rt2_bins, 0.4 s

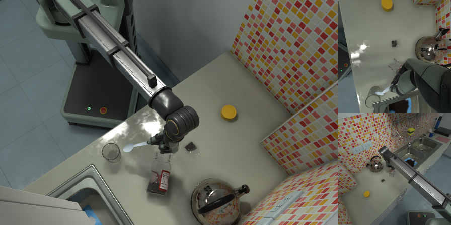R 591 461 1069, 10 -77 -63, 8 64 -77, 0, tips 15 38 125, 17 51 125, 6 45 64, -10 42 57. Camera 838 521 2004, -36 -2 -93, -13 99 3

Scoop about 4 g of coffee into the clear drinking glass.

0 87 140 108 109 118 179 255 129 129 127 128 129 129 128 128 128 128 128 128
